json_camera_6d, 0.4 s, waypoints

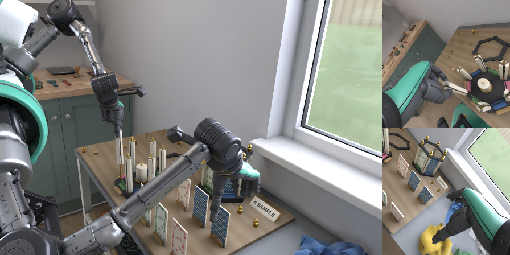R 79 164 662, -5 92 40, 56 -30 77, 96, tips 15 -12 123, 21 106 124, 4 106 125, -13 107 122, -28 104 102. L -247 15 1016, -5 92 39, 9 39 -92, 6, tips 15 -33 124, 16 -63 125, 7 -44 64, -9 -41 57, -20 -38 56. Base. Camera 637, 4 -92 -38
{"right": {"position": [0.079, 0.164, 0.662], "rotation": [-0.829, -0.259, 0.496, 0.557, -0.303, 0.773], "gripper": 0.096, "thumb": [0.015, -0.012, 0.123], "index": [0.021, 0.106, 0.124], "middle": [0.004, 0.106, 0.125], "ring": [-0.013, 0.107, 0.122], "little": [-0.028, 0.104, 0.102]}, "left": {"position": [-0.247, 0.015, 1.016], "rotation": [0.995, 0.015, 0.101, 0.087, 0.390, -0.917], "gripper": 0.006, "thumb": [0.015, -0.033, 0.124], "index": [0.016, -0.063, 0.125], "middle": [0.007, -0.044, 0.064], "ring": [-0.009, -0.041, 0.057], "little": [-0.020, -0.038, 0.056]}, "base": [0.000, 0.000, 0.000]}

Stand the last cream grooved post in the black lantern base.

{"right": {"position": [0.079, 0.164, 0.662], "rotation": [-0.829, -0.259, 0.495, 0.557, -0.303, 0.773], "gripper": 0.096, "thumb": [0.015, -0.012, 0.123], "index": [0.021, 0.106, 0.124], "middle": [0.004, 0.106, 0.125], "ring": [-0.013, 0.107, 0.122], "little": [-0.028, 0.104, 0.102]}, "left": {"position": [-0.250, 0.074, 1.040], "rotation": [0.995, 0.012, 0.100, 0.087, 0.390, -0.917], "gripper": 0.000, "thumb": [0.017, -0.051, 0.118], "index": [0.018, -0.047, 0.119], "middle": [0.007, -0.044, 0.064], "ring": [-0.009, -0.041, 0.057], "little": [-0.020, -0.039, 0.056]}, "base": [0.000, 0.000, 0.000]}
